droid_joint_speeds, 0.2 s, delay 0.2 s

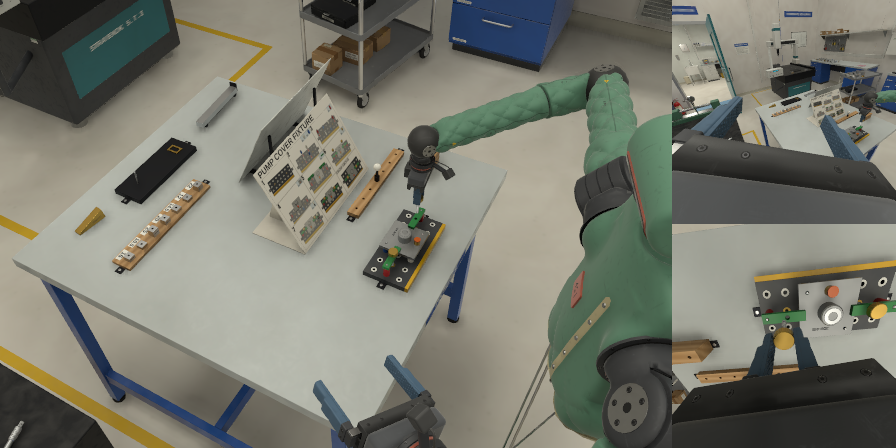R joints -48 75 31 123 -108 81 -143, 469 -600 150, 0 0 -100, 22 98 0, 27. L joints 30 45 22 142 -89 71 -9, 527 305 693, 65 -76 -7, -74 -61 -30, 110. Torso joints 888. Base. Camera 468 744 1491, 12 -66 -74, -99 -15 -3

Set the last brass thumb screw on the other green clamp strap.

[-0.01, 0.01, -0.02, 0.00, -0.01, -0.02, -0.01, 1.00, 0.00, 0.00, 0.00, 0.00, 0.00, 0.00, 0.00, 0.00, 0.000, 0.000, 0.000, 0.00]
